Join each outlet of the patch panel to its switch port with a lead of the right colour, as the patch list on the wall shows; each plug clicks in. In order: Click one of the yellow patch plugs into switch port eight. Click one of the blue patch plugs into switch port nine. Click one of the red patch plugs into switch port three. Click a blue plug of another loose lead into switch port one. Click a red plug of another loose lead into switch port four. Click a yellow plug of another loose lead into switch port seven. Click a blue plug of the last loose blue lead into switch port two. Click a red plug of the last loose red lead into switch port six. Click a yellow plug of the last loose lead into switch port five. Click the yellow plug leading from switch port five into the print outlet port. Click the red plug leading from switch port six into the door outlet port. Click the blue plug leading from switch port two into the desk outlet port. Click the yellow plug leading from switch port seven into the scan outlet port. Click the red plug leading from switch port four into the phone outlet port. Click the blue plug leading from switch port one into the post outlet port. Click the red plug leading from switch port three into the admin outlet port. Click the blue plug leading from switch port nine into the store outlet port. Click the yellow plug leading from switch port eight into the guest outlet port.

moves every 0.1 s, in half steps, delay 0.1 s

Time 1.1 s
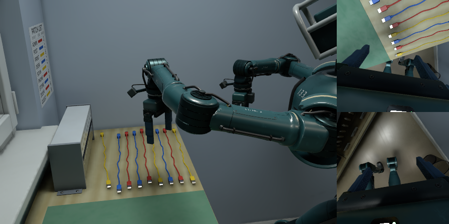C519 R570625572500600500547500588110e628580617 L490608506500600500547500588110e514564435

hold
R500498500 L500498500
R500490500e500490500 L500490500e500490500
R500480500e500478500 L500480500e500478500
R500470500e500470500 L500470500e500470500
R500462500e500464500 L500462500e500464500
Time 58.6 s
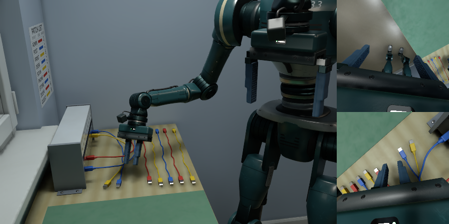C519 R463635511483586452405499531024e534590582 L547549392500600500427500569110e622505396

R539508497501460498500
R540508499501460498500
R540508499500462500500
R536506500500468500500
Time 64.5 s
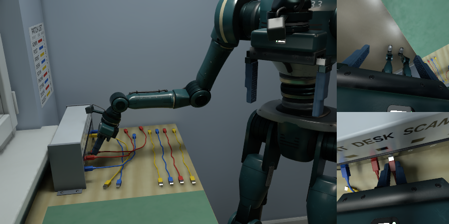C519 R425638545450586494488500599014e525592567 L547548393500600500427500569110e622505396

R474500495
R474502495
hold
hold
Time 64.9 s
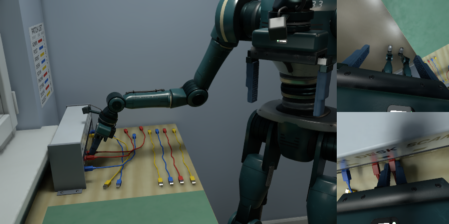C519 R422638545451587494488500599014e523591566 L547548393499600500427500569110e622505396

R484500497
R492500497
R502500501
R503500499
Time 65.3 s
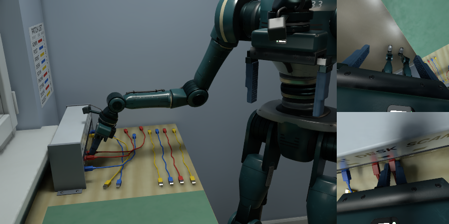C519 R422638545450586494488500599014e523592566 L547548393500600500427500569110e622505396

R503500499
hold
hold
R503500499500500500510
hold
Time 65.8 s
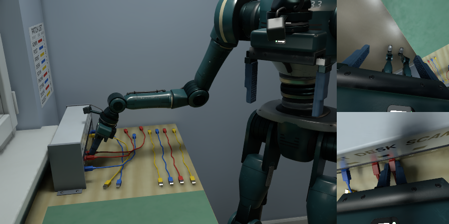C519 R422638545449586494488500599014e524592566 L547548392500600500427500569110e622505396

hold
hold
R503496503
R517478512500506500500
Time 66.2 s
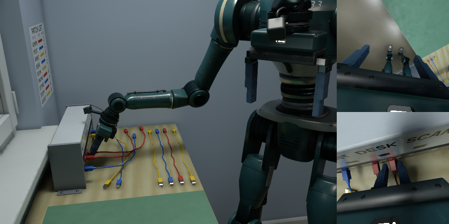C519 R423638545449586494488500599024e524592566 L547548392500600500427500569110e622505396

R534464525500514500500
R540470542500524500500
R540486554501534498500
R540496561501538498500
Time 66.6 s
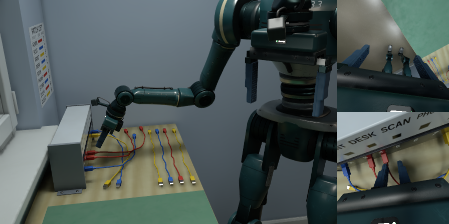C519 R430632551449586500501500600024e530594569 L547548392500600500427500569110e622505396

R539500563500540500500
R539502563500540500500
R538502562500538500500
R538504562502538501500
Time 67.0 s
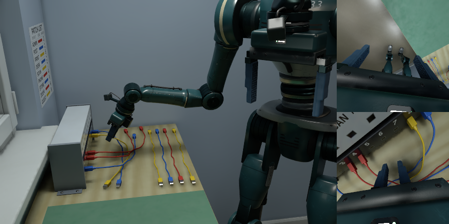C519 R438632565451586514530501595024e538596569 L547548392500600500427500569110e622505396

R539506563503540499500
R539506563501540498500
R539506563500538500500
R540506561500538500500
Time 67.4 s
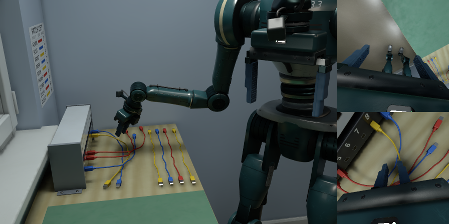C519 R447634578458586528556501583024e544598567 L547548392500600500427500569110e622505396

R540506561500540500500
R540506561500540500500
R540506561500540500500
R540506561500538500500
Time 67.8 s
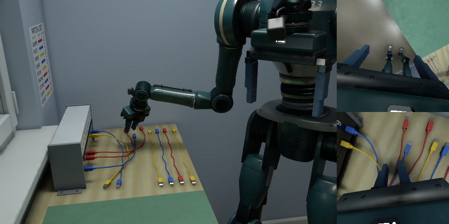C519 R454635590466586537575501566024e548598565 L547548392500600500427500569110e622505396

R540506561503538499500
R540504561503540499500
R541504559500540500500
R541506557500538500500
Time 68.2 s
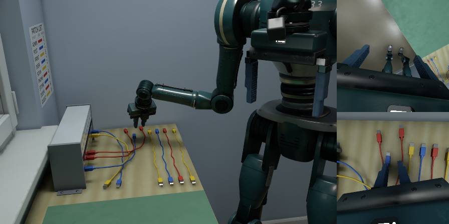C519 R464636605480586546593501537024e549599564 L547548392500600500427500569110e622505396

R540506554500536500500
R531504545500530500500
R522502533501522498500
R511500517
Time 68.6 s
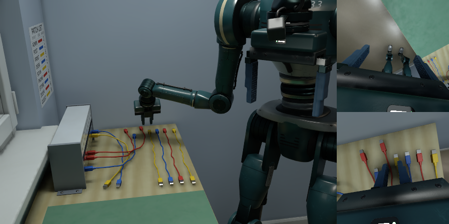C519 R472637615492587549599501514024e548599564 L547548392500600500427500569110e622505396

hold
hold
R503528503
R504554506e511500504
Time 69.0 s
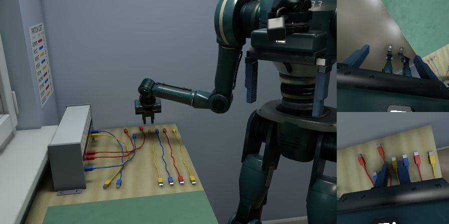C519 R473638617494587549599501511024e547599564 L547548392500600500427500569110e622505396

R505558504
R502544501
R501528498
R500514500
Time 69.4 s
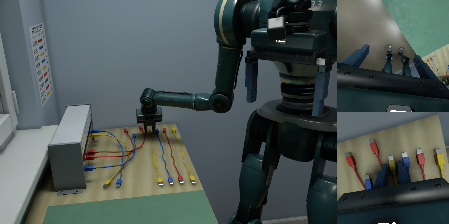C519 R473649617494587549599500511024e548599564 L547548393500600500427500569110e622505396

hold
hold
R500500500499500502476
hold
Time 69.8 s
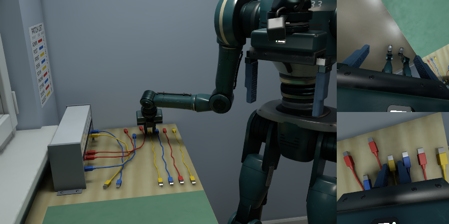C519 R473650617494587549599501511024e548599564 L547548392500600500427500569110e622505396

hold
hold
hold
hold
R498480499500488500500
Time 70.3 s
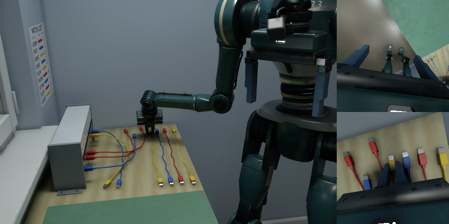C519 R473650617493587549599501511014e548599564 L547548392500600500427500569110e622505396

R495460496500476500500
R485456488500468500500
R474464478500464500500
R462472470500462500500
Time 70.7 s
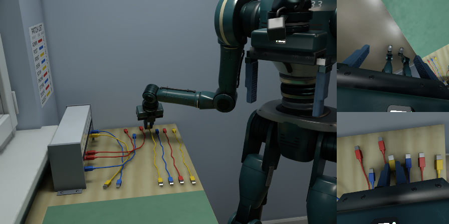C519 R471643616484587547596501530014e552598566 L547548392500600500427500569110e622505396

R457476466500462500500
R457478466500462500500
R458478464500462500500
R458478464500462500500
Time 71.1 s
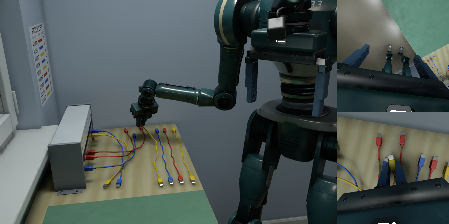C519 R463638609473586542585501552014e552598570 L547548392500600500427500569110e622505396

R458480464498464499500
R456484463498462499500
R456488461499462502500e484490526
R454494461499462502500
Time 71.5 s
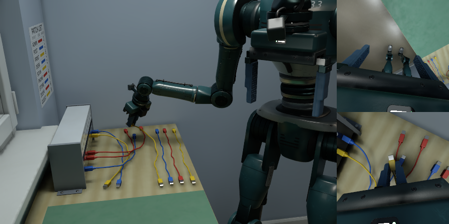C519 R453633600461586532564501577014e550596574 L547548392500600500427500569110e622505396

R454496463500462500500
R454496463500462500500
R454496461500464500500
R457496459500462500500
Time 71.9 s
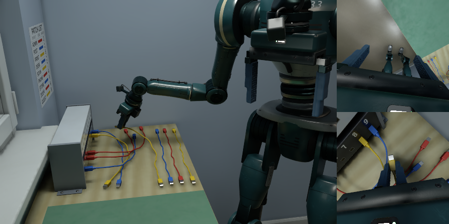C519 R444632593454586522543500590014e545594579 L547548392500600500427500569110e622505396

R456496461498462499500
R456498461498462499500
R456502461499462502500
R462514463499462502500
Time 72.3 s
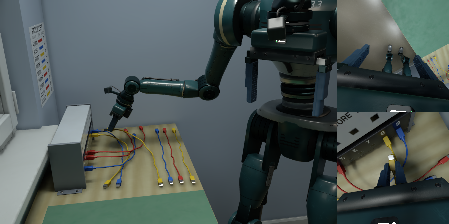C519 R435632584450586508517500599014e538591582 L547548392500600500427500569110e622505396

R466524469500464500500
R476526479500472500500
R484520486500480500500
R492512493
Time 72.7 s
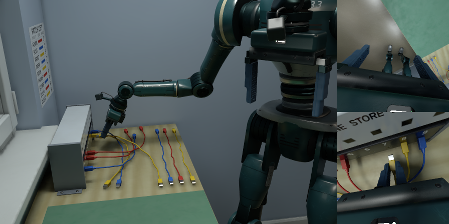C519 R427636577450586495490500599014e531588584 L547548392500600500427500569110e622505396

hold
hold
hold
R494502500500498500500
R486504497
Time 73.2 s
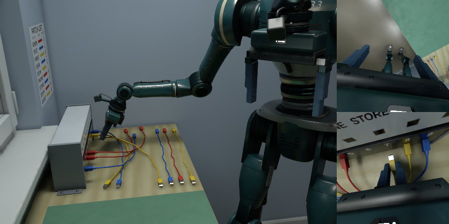C519 R426637577450586493487500599014e530588584 L547548392500600500427500569110e622505396

R482502496
R484502497498500499500
R484500498
R482500498
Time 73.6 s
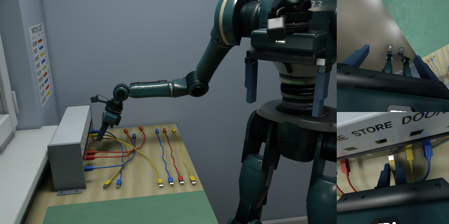C519 R423638576450586492486501599014e526587583 L547548392500600500427500569110e622505396

R480500497
R478500496
R476500496
R474500495
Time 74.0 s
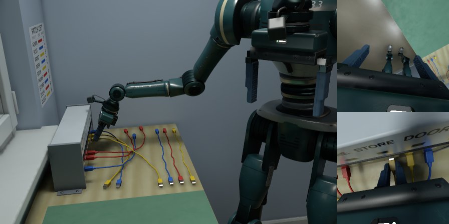C519 R419638576451587492486501599014e522586581 L547548392499600500427500569110e622505396

hold
hold
hold
hold
R492500497
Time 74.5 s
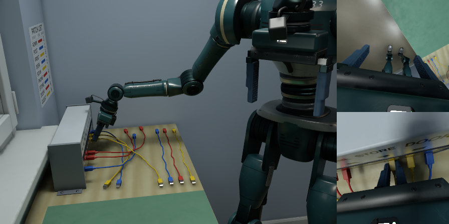C519 R419638576451587493487501599014e521585581 L547548393499600500427500569110e622505396

R500500500
R503500499
hold
hold
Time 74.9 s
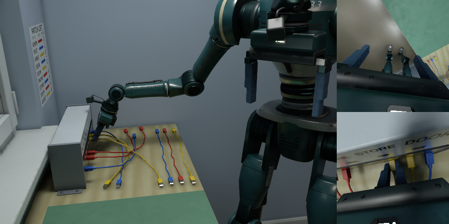C519 R419638576450586493486501599014e522586581 L547549392500600500427500569110e622505396

R501500498500500500510
R501500498500500500509
hold
hold
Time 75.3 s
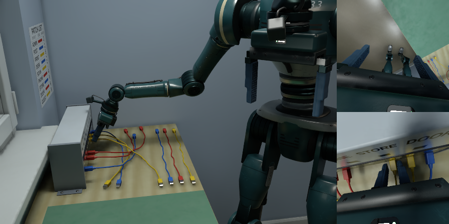C519 R419638576450586493487501599023e522586581 L547548392500600500427500569110e622505396

R504498501500498500500
R520480497500494500500
R538464488500490500500
R549470470499480502500
R554488455500468500500
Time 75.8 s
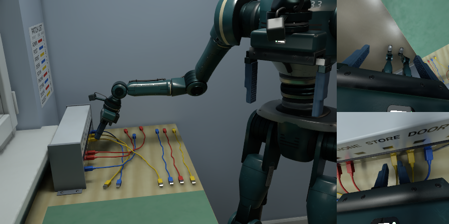C519 R423634574450586491482500598023e526586584 L547548392500600500427500569110e622505396

R557498448500464500500
R558500444498464499500
R560502445498464499500
R557502446500462500500
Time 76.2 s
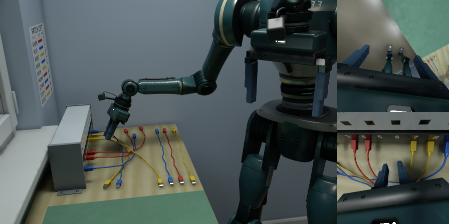C519 R435632564454586479459500591023e536587588 L547548392500600500427500569110e622505396

R556506443500462500500
R556506443500464500500
R557506446498464499500
R557504446498464499500
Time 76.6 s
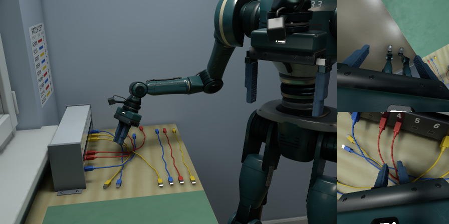C519 R446633553460586469438500578023e542586591 L547548393500600500427500569110e622505396

R557506446500464500500
R557506446500464500500
R557504446500464500500
R557504446500462500500e506498502
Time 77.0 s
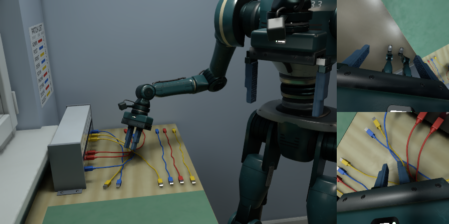C519 R460635540471586458417499556023e545585594 L547548392500600500427500569110e622505396

R557504446500462500500
R558504444500464500500
R559506447500464500500
R558506448500464500500
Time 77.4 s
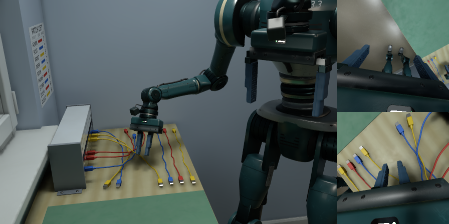C519 R471636530482586453406499534023e546585595 L547548392500600500427500569110e622505396

R558504448500464500500
R558504448498464499500
R557504448499464497500e487506489
R553504451501466498500e484508484
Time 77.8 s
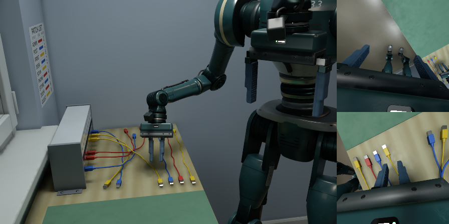C519 R486637517496586450400498505023e544584595 L547548392500600500427500569110e622505396

R544504460500472500500e487506489
R531502473500480500500e490504492
R517500487500490500500
hold
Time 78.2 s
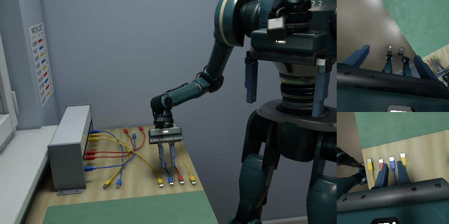C519 R495638508507587451401499484023e541586592 L547549392500600500427500569110e622505396

hold
hold
R499528502500506500500
R499554502500510500500
